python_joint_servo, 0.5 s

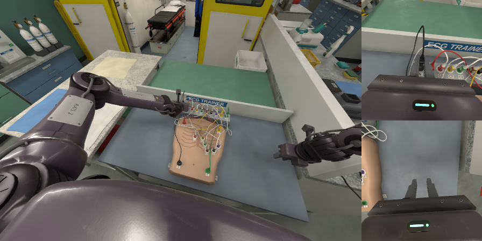R joints 105 82 -117 117 -67 -10 -58, 428 -369 182, 21 0 -98, 1 -100 0, 26. L joints 84 31 -123 81 -12 -40 -53, 693 154 129, 82 0 -58, 1 -100 0, 12. Torso joints 816. Base. Camera 126 16 718, 58 16 -80, 26 -97 0
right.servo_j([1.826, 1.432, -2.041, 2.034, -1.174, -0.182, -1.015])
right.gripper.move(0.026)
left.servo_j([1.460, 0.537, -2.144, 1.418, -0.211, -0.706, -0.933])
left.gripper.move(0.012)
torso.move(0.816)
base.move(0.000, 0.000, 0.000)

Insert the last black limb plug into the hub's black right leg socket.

right.servo_j([1.832, 1.480, -2.023, 1.980, -1.271, -0.111, -1.098])
left.servo_j([1.459, 0.537, -2.144, 1.415, -0.211, -0.702, -0.934])
left.gripper.move(0.000)
